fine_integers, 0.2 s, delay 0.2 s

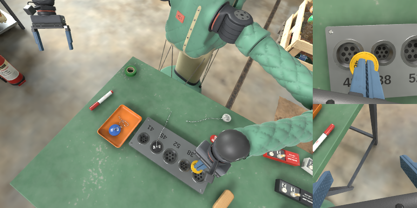R 796 -220 1054, 39 48 -79, 77 -64 0, 110. L 715 533 947, 26 -2 -97, -6 -100 0, 1. Camera 903 434 1590, -37 -27 -89, -69 72 7
79576,-21982,105388,-24687,-11645,-8549,10977,71543,53280,94718,31049,-969,4123,118

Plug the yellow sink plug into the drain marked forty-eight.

79583,-21959,105390,-24687,-11644,-8552,10977,72500,56114,93128,31069,-977,4098,25
